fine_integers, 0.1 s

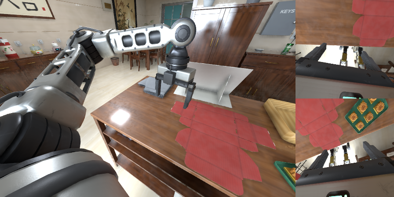R 491 -195 321, 0 0 -100, 0 -100 0, 110. L 397 194 242, 0 0 -100, 0 -100 0, 110. Base. Head 41 35. Camera 107 58 461, 61 54 -58, 66 -75 0
49080,-19492,32061,31405,4,-36,11000,39719,19422,24219,31398,16,-6,11000,0,0,0,7186,6180

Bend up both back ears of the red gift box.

48984,-19568,32071,31418,3,-4,11000,39686,19399,24243,31412,15,-8,11000,697,-18,788,7165,6179
